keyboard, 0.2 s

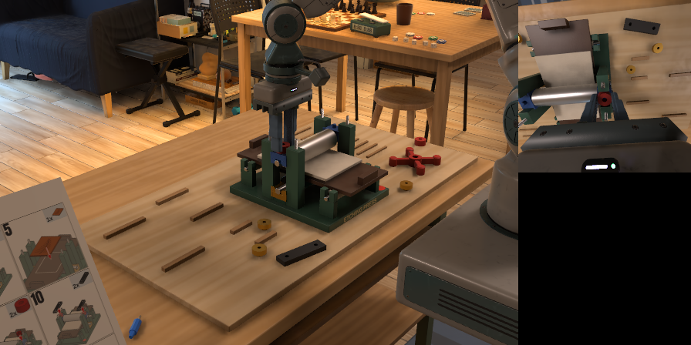R 37 465 1125, -1 100 1, -67 0 -74, 25. Base. Camera 615, -1 42 91, 100 2 0

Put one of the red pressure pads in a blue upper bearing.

> z10
